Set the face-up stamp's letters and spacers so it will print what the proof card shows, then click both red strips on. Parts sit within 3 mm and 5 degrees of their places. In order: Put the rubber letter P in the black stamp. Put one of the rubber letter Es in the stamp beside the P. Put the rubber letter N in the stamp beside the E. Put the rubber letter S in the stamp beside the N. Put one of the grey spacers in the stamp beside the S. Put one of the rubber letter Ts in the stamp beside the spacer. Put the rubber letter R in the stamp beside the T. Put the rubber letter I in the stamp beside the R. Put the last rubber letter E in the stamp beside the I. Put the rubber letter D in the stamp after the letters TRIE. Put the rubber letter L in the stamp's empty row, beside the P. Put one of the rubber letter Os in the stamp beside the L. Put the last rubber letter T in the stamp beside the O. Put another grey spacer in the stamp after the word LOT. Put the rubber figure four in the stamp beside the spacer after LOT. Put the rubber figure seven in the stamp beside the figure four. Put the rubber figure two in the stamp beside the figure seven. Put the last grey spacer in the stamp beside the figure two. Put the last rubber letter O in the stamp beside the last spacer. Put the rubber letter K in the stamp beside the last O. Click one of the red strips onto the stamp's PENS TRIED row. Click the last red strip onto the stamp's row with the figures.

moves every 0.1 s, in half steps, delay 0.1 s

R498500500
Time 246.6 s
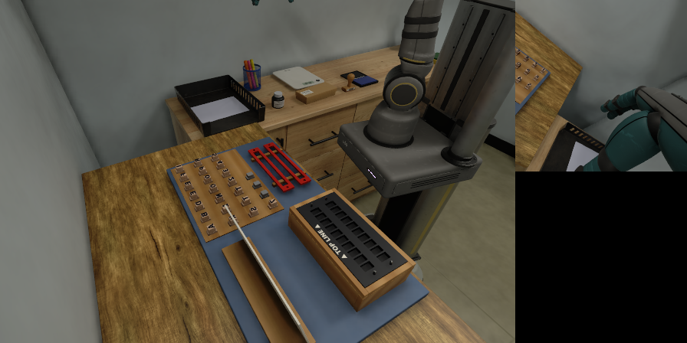C541 R509541473500600500404500473080t513490603i518589604m503590605e595524447

B505502500
B516507500
B529513500
B536517500
B531515500
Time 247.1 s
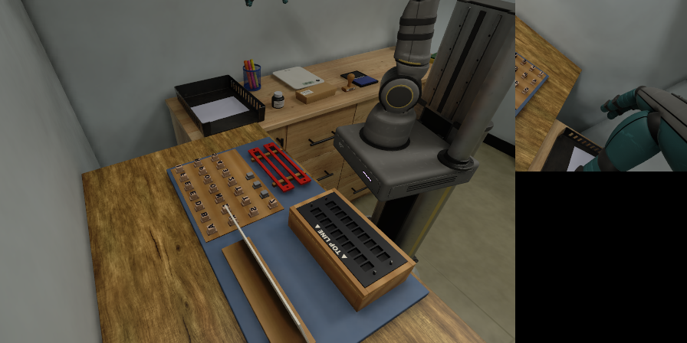C541 R500541466500600500404500473080t513490603i518589604m503590605e587524440

B517508500
hold
hold
hold
hold
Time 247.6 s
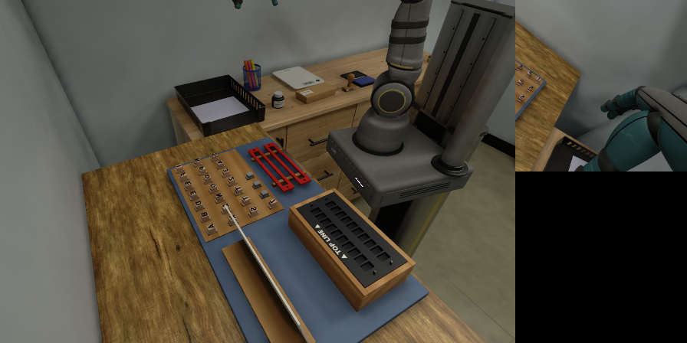C541 R497541463500600500404500473080t513490603i518589604m503590605e584524437

hold
hold
R487512484t500502501i500498501m500498500
R474526466t500507501i500493501m500492500
R456548436500496500500t500511501i500489501m500488500
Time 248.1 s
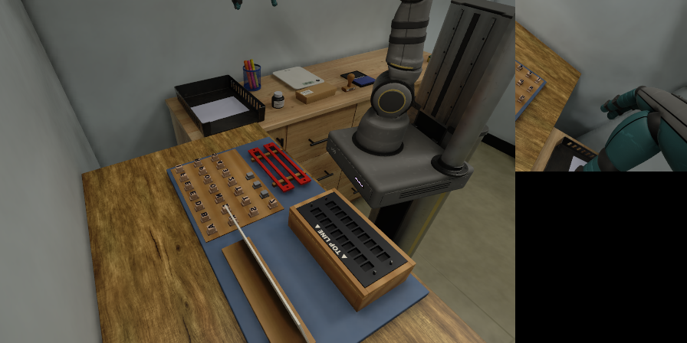C541 R496542461500600500404500473080t513492604i518587605m503587605e584524437

R442564416500492500500t500512500i500488500m500488500
R432576401500490500500t500512500i500489500m500488500
R429580394500488500500t500512500i500489500m500488500
R427582392500488500500t500513500i500488500m500488500
R427582392500488500500t500513500i500489500m500488500
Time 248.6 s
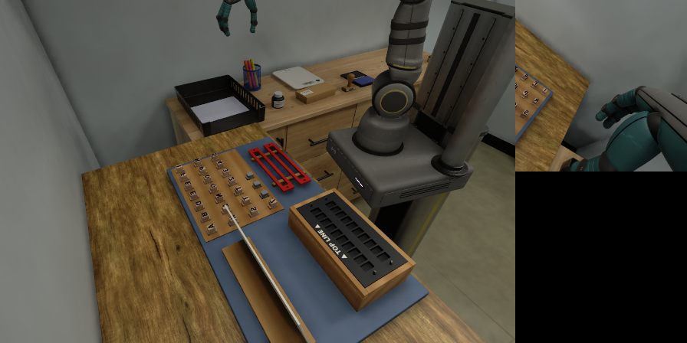C541 R484556443501600500406501467046t513510605i518568606m503568605e581524436

R427582392498488500500t500511500i500489500m500489500
R427582392498488500500t500504499i500496499m500498499
R427582392500486502500t502520495i500486497m500493498
R427580392500486502500t500501500i500498500m500497500
R429582392500486502500t501509498i500493499m500496499
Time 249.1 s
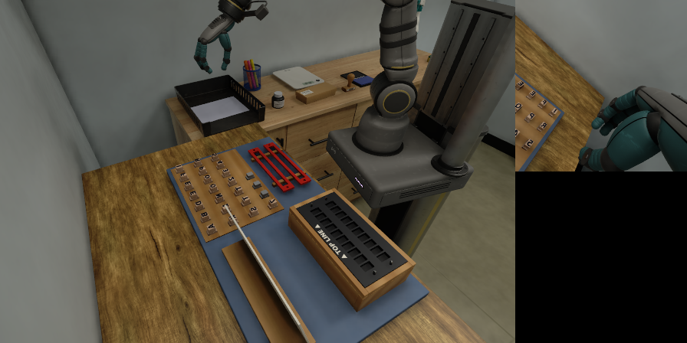C541 R470571422500600501409501459015t514528602i518553604m503557604e570526435

R429580394498488500500t502522491i499484494m500490497
R437572405498488500500t499496502i500503501m500500501
R445560419498490500500t499491503i500507502
R461544443500492502500
R476528463
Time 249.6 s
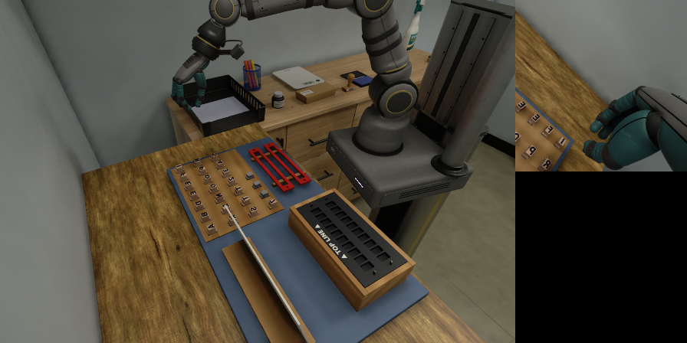C541 R458585405501600500412501452019t513525604i517556605m503556605e557532432

R487514482m500501500
hold
hold
hold
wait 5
R500502502
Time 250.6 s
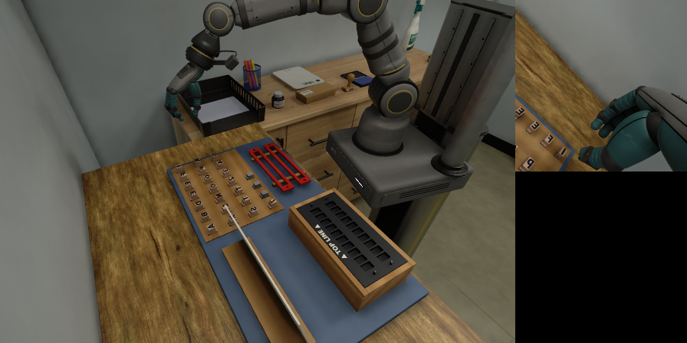C541 R457587402500600500413500451022t513522605i518557605m503557605e555533431

R500512502e498514502
R500528502e498530502
R498546502e498548502
R498560500e498556500
R498568500e498558500
R500566500e498558500
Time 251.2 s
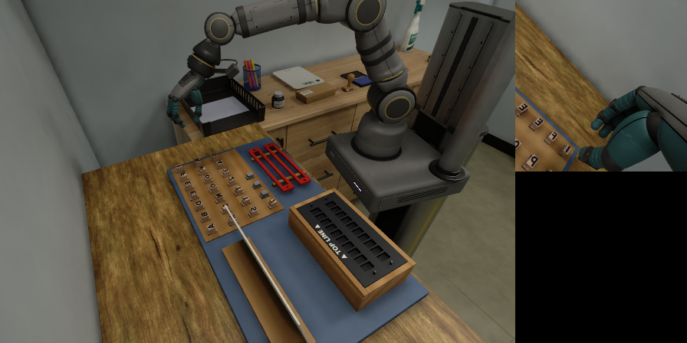C541 R457594402500600500413500451022t513522605i518557605m503557605e555541432

R500562500e500558500
R500558500e500558500
R500556500e500558500
R500558500e500558500
R500558502e500558500
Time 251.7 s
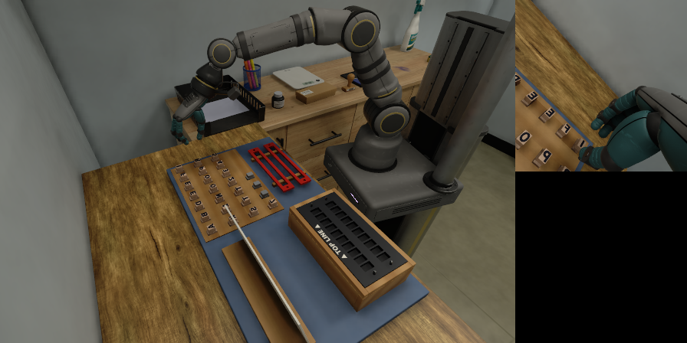C541 R457606402500600500413500451022t513522605i518557605m503557605e555552432

R500558502e500558500
R500556502e500558500
R500552500e500558500
R500542500e500558500
R498526500e500542500
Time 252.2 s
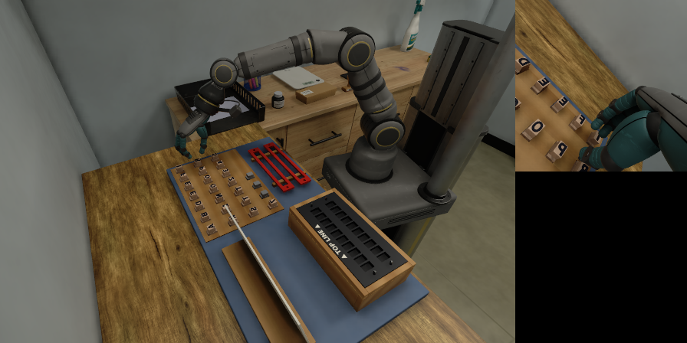C541 R457617402500600500413500451022t513522605i518557605m503557605e555563432

Re500524500
hold
hold
Rt504499500i500501500m500496500
Rt505498500m501481492
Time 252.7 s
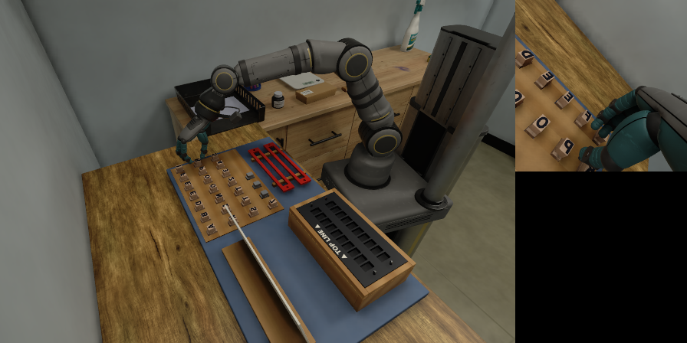C541 R457619402500600500413500451022t513522605i518557605m503557605e555566432

Rm501478487
Rm501479486
Rt501500500m500484485
Rm500490486
Rm500494488
